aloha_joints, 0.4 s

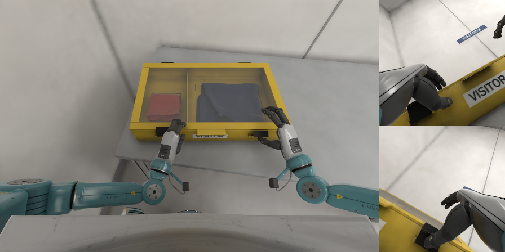R joints 21 66 -77 112 -88 -59 149, 422 -248 123, 78 34 -53, 56 0 83, 89, tips 15 -5 124, 21 99 125, 4 98 125. L joints 31 28 -92 98 -77 -70 124, 422 25 84, 79 -34 -51, -54 0 -84, 31, tips 15 -24 124, 21 -70 126, 5 -70 125. Torso joints 361. Base. Head 0 58. Camera 119 0 603, 53 0 -85, 0 -100 0
[0.542, 0.488, -1.613, 1.704, -1.345, -1.230, 2.156, 0.32, 0.015, -0.024, 0.124, 0.021, -0.070, 0.126, 0.005, -0.070, 0.125, 0.364, 1.147, -1.336, 1.947, -1.538, -1.026, 2.593, 0.93, 0.015, -0.005, 0.124, 0.021, 0.099, 0.125, 0.004, 0.098, 0.125, 0.361, 0.000, 0.000, 0.000, -0.001, 1.012]

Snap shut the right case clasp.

[0.538, 0.488, -1.615, 1.700, -1.335, -1.224, 2.159, 0.17, 0.015, -0.024, 0.125, 0.021, -0.070, 0.126, 0.004, -0.056, 0.120, 0.382, 1.144, -1.328, 1.936, -1.534, -1.000, 2.605, 0.92, 0.015, -0.004, 0.125, 0.021, 0.099, 0.125, 0.004, 0.098, 0.125, 0.361, 0.000, 0.000, 0.000, -0.001, 1.012]
